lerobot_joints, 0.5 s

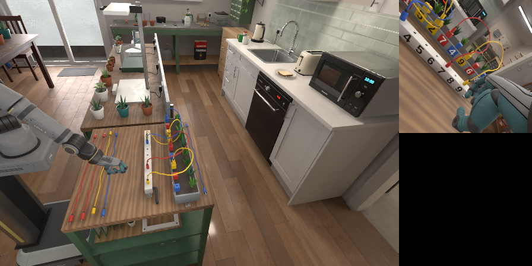R joints 58 31 29 115 -16 -4 -15, 491 -219 894, 8 -10 -99, 98 -15 10, 12, tips 14 22 90, 15 57 92, 5 36 62. Torso joints 563. Base. Camera 665 -833 1595, 22 75 -63, 97 -24 6
{"j1.pos": 58.0, "j2.pos": 31.4, "j3.pos": 28.9, "j4.pos": 115.0, "j5.pos": -15.6, "j6.pos": -3.6, "j7.pos": -14.9, "grip.pos": 15, "thumb_x.pos": 14.4, "thumb_y.pos": 22.2, "thumb_z.pos": 90.2, "index_x.pos": 14.5, "index_y.pos": 57.0, "index_z.pos": 91.7, "middle_x.pos": 5.0, "middle_y.pos": 36.4, "middle_z.pos": 62.1, "t1.pos": 563.0, "forward.pos": 0.0, "left.pos": 0.0, "turn_left.pos": 0.0}

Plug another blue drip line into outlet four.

{"j1.pos": 57.2, "j2.pos": 36.4, "j3.pos": 14.2, "j4.pos": 112.7, "j5.pos": -25.4, "j6.pos": -10.2, "j7.pos": -27.2, "grip.pos": 15, "thumb_x.pos": 14.3, "thumb_y.pos": 22.2, "thumb_z.pos": 90.2, "index_x.pos": 14.5, "index_y.pos": 56.9, "index_z.pos": 91.8, "middle_x.pos": 4.7, "middle_y.pos": 36.5, "middle_z.pos": 62.0, "t1.pos": 563.0, "forward.pos": 0.0, "left.pos": 0.1, "turn_left.pos": 0.0}
